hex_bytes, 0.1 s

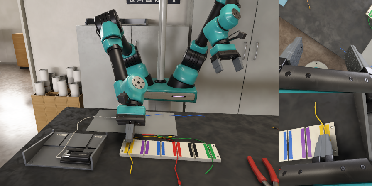R -32 361 582, -6 67 -74, -100 1 9, 0. L 375 193 848, 21 79 -57, -94 0 -34, 94. Camera 395, 0 34 94, 100 0 0

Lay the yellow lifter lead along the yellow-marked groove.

86680287F800800800FFF800800800800800800000
